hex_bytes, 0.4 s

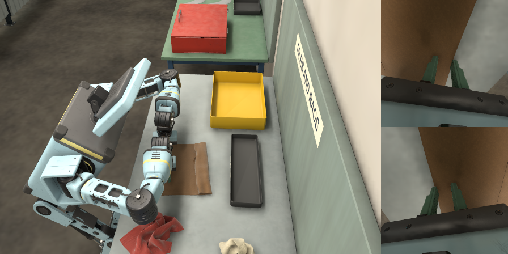R -146 1262 1110, 1 100 -1, 100 -1 4, 27. L -147 1262 1276, -1 100 0, -100 -1 -4, 27. Base. Camera 1276, -2 65 76, 100 3 0

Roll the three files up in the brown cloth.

7FF809802800800800C7B80280380D800800800C78800800800
